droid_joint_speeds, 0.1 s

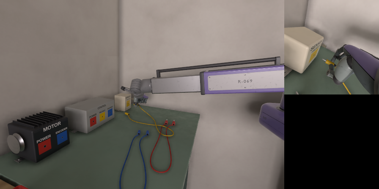R joints 18 81 208 -53 -70 105, 721 -374 37, 19 -28 -94, -25 -94 23, 0, tips 18 37 105, 20 57 103, 7 32 71, -8 28 65, -17 31 57. Torso joints 607. Base. Camera 541 627 348, 14 -96 -22, -99 -16 3

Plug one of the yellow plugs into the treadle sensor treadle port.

[0.00, 0.00, 0.000, 0.00, 0.00, 0.00, 1.00, -0.007, -0.039, 0.019, -0.012, 0.046, 0.024, 0.000, 0.000, 0.000, 0.000, 0.000, 0.000, 0.000, 0.000, 0.000, 0.000, 0.000, 0.000, 0.00]
